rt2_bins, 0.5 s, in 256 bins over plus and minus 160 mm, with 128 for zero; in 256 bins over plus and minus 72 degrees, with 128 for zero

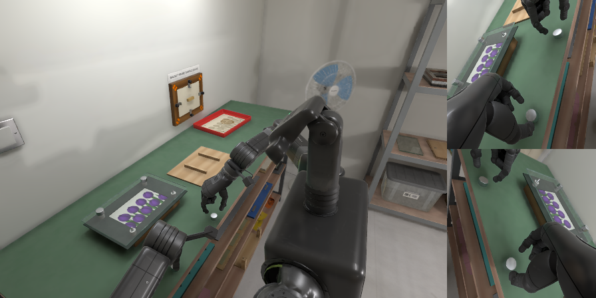R 367 -99 46, 0 0 -100, 72 69 0, 22, tips 15 21 125, 15 73 126, 6 43 74, -10 41 66, -22 39 60. L 365 120 46, 0 0 -100, -72 70 0, 22, tips 15 -21 124, 15 -72 125, 7 -43 74, -10 -40 66, -22 -39 59. Base. Camera 43 441 652, 41 -76 -50, -88 -48 1

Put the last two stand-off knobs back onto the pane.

0 128 128 128 128 128 128 197 128 128 128 128 128 128 128 128 128 128 128 128 128 128 128 129 128 128 128 128 128 198 128 128 128 128 128 128 128 128 128 128 128 128 128 128 128 128 128 128
